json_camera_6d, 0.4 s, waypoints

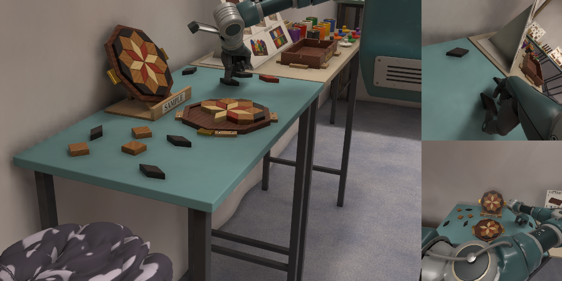R 56 -174 1615, -1 92 39, 24 -38 89, 18, tips 17 23 106, 17 69 107, 7 43 74, -10 40 66, -22 39 60. Base. Camera 479, 1 -92 -39
{"arm": {"position": [0.056, -0.174, 1.615], "rotation": [-0.970, -0.102, 0.222, 0.244, -0.376, 0.894], "gripper": 0.018, "thumb": [0.017, 0.023, 0.106], "index": [0.017, 0.069, 0.107], "middle": [0.007, 0.043, 0.074], "ring": [-0.010, 0.040, 0.066], "little": [-0.022, 0.039, 0.060]}, "base": [0.000, 0.000, 0.000]}

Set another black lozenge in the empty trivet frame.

{"arm": {"position": [0.056, -0.170, 1.617], "rotation": [-0.970, -0.103, 0.222, 0.244, -0.375, 0.894], "gripper": 0.011, "thumb": [0.018, 0.027, 0.106], "index": [0.018, 0.061, 0.108], "middle": [0.007, 0.044, 0.073], "ring": [-0.010, 0.040, 0.066], "little": [-0.021, 0.039, 0.060]}, "base": [-0.001, 0.000, 0.000]}
